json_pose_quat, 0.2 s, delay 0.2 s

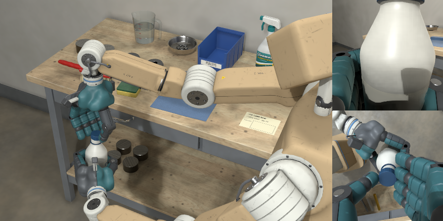R 688 -36 270, -2 10 -100, 96 -28 -4, 30, tips 0 -31 181, 43 25 183, 14 25 183, -14 25 183, -43 25 183. L 730 -55 122, 62 -78 -7, -78 -62 -5, 6, tips 0 33 182, 43 2 169, 14 2 169, -14 1 169, -43 1 169. Camera -81 918 1244, 38 -71 -60, -88 -47 -1
{"right": {"position": [0.688, -0.036, 0.270], "rotation": [0.044, -0.800, -0.599, -0.021], "gripper": 0.030, "thumb": [0.000, -0.031, 0.181], "index": [0.043, 0.025, 0.183], "middle": [0.014, 0.025, 0.183], "ring": [-0.014, 0.025, 0.183], "little": [-0.043, 0.025, 0.183]}, "left": {"position": [0.730, -0.055, 0.122], "rotation": [0.282, 0.650, -0.331, 0.623], "gripper": 0.006, "thumb": [0.000, 0.033, 0.182], "index": [0.043, 0.002, 0.169], "middle": [0.014, 0.002, 0.169], "ring": [-0.014, 0.001, 0.169], "little": [-0.043, 0.001, 0.169]}}

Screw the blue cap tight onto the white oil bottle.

{"right": {"position": [0.688, -0.036, 0.262], "rotation": [0.044, -0.800, -0.598, -0.020], "gripper": 0.015, "thumb": [0.000, -0.027, 0.180], "index": [0.043, 0.023, 0.183], "middle": [0.014, 0.022, 0.183], "ring": [-0.014, 0.022, 0.183], "little": [-0.043, 0.023, 0.183]}, "left": {"position": [0.732, -0.056, 0.124], "rotation": [0.279, 0.653, -0.334, 0.620], "gripper": 0.000, "thumb": [0.000, 0.025, 0.182], "index": [0.043, 0.011, 0.162], "middle": [0.014, 0.011, 0.162], "ring": [-0.014, 0.011, 0.162], "little": [-0.043, 0.011, 0.162]}}
